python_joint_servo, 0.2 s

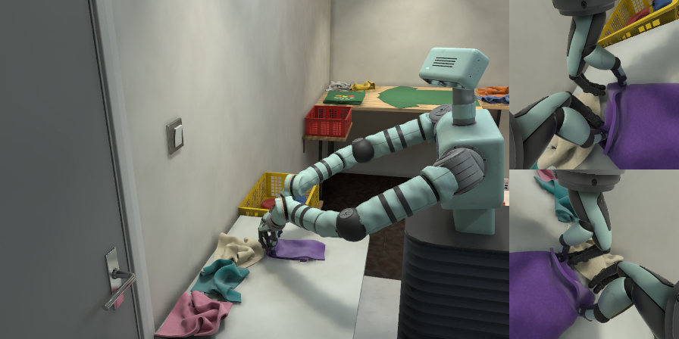R joints 76 12 -72 44 70 -50 42, 634 31 143, -3 -2 -100, 89 45 -4, 30, tips 13 18 104, 18 60 105, 3 60 105. L joints 62 31 -57 64 67 -56 33, 629 102 137, -3 1 -100, -89 45 3, 1, tips 14 -25 105, 18 -39 105, 3 -37 105. Torso joints 242. Base. Camera 214 1523 997, 28 -89 -36, -96 -29 -3
right.servo_j([1.327, 0.213, -1.263, 0.771, 1.221, -0.877, 0.733])
right.gripper.move(0.030)
right.move_thumb(0.013, 0.018, 0.104)
right.move_index(0.018, 0.060, 0.105)
right.move_middle(0.003, 0.060, 0.105)
left.servo_j([1.077, 0.535, -0.997, 1.119, 1.162, -0.969, 0.582])
left.gripper.move(0.001)
left.move_thumb(0.014, -0.025, 0.105)
left.move_index(0.018, -0.039, 0.105)
left.move_middle(0.003, -0.037, 0.105)
torso.move(0.242)
base.move(0.000, 0.000, 0.000)

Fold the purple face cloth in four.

right.servo_j([1.334, 0.289, -1.256, 0.907, 1.217, -0.944, 0.810])
right.move_thumb(0.012, 0.018, 0.104)
left.servo_j([1.077, 0.534, -0.997, 1.118, 1.161, -0.968, 0.582])
left.gripper.move(0.000)
left.move_thumb(0.015, -0.048, 0.097)
left.move_index(0.015, -0.025, 0.097)
left.move_middle(0.004, -0.031, 0.101)
